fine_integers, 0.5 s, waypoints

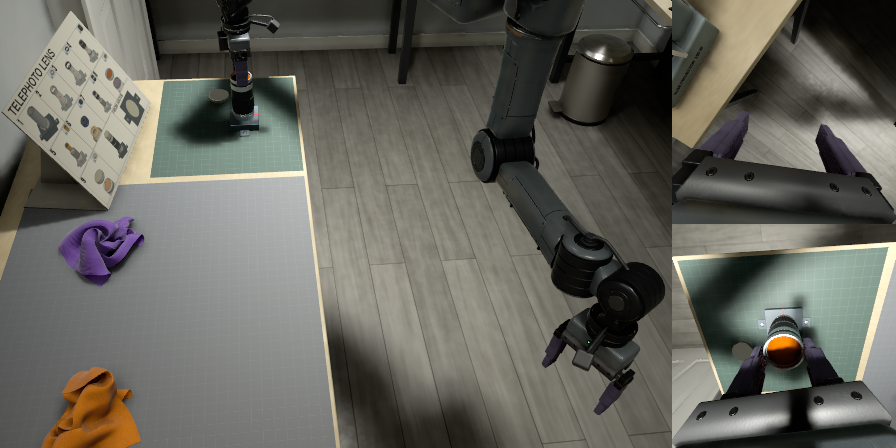R 293 -418 147, 0 0 -100, 26 97 0, 53. L 152 621 127, 12 4 -99, 12 -99 -3, 94. Base. Camera 773 876 1008, -36 -60 -71, -87 49 4
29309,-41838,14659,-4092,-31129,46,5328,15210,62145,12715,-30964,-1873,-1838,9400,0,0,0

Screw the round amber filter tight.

29306,-41850,14554,-11754,-29109,38,6328,15233,62159,12723,-30964,-1873,-1840,9400,-2,-13,-1
